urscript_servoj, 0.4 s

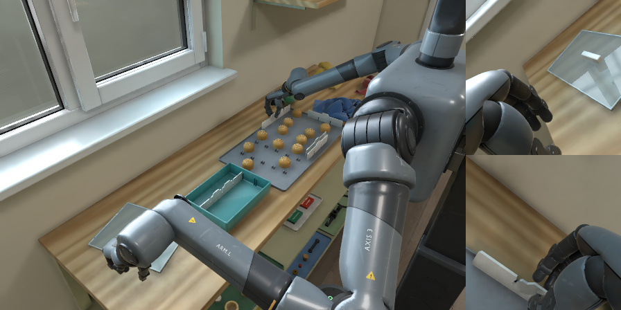R joints 46 63 -74 72 56 -27 41, 674 -407 49, 0 -1 -100, 100 -1 0, 15, tips 17 31 124, 25 63 125, 6 62 124, -13 41 66. L joints -29 48 29 118 60 -65 -5, 400 539 168, 0 0 -100, -100 0 0, 29, tips 17 -24 123, 26 -70 125, 6 -70 124, -13 -40 67. Torso joints 714. Base. Camera -57 740 801, 52 -62 -59, -77 -64 -1
servoj([0.8105, 1.0920, -1.2866, 1.2557, 0.9733, -0.4691, 0.7157]) # right
rq_move(216) # right
set_thumb([0.017, 0.031, 0.124]) # right
set_index([0.025, 0.063, 0.125]) # right
set_middle([0.006, 0.062, 0.124]) # right
set_ring([-0.013, 0.041, 0.066]) # right
servoj([-0.5094, 0.8392, 0.5136, 2.0510, 1.0520, -1.1265, -0.0908]) # left
rq_move(178) # left
set_thumb([0.017, -0.024, 0.123]) # left
set_index([0.026, -0.070, 0.125]) # left
set_middle([0.006, -0.070, 0.124]) # left
set_ring([-0.013, -0.040, 0.067]) # left
set_torso([0.714])
set_base([0.000, 0.000, 0.0000])

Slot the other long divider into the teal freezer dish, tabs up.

servoj([0.8041, 1.0838, -1.2859, 1.2468, 0.9623, -0.4617, 0.7217]) # right
rq_move(219) # right
set_thumb([0.017, 0.033, 0.124]) # right
set_index([0.025, 0.060, 0.125]) # right
set_middle([0.006, 0.060, 0.125]) # right
rq_move(177) # left
set_index([0.026, -0.070, 0.124]) # left
set_middle([0.006, -0.069, 0.124]) # left
set_base([0.000, 0.000, 0.0001])
